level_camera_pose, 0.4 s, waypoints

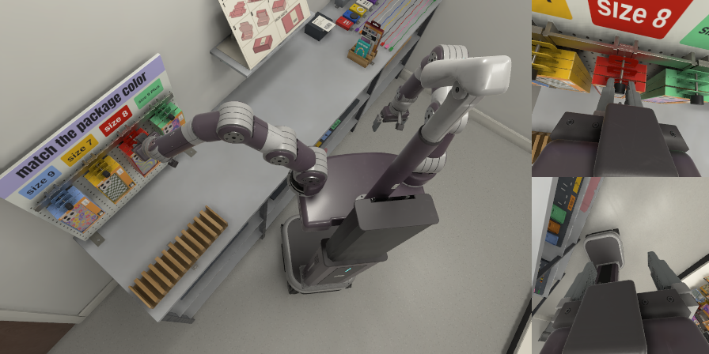R 548 1220 802, 0 100 0, 99 0 10, 94. L -414 1031 592, -57 68 46, 63 0 77, 23. Base. Camera 1435, 2 91 42, 100 -2 0
R637805450500600500599500510094 L397758398443568546563500577023 B500500500

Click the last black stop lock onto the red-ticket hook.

R637805451 L397758398443567547563500577040
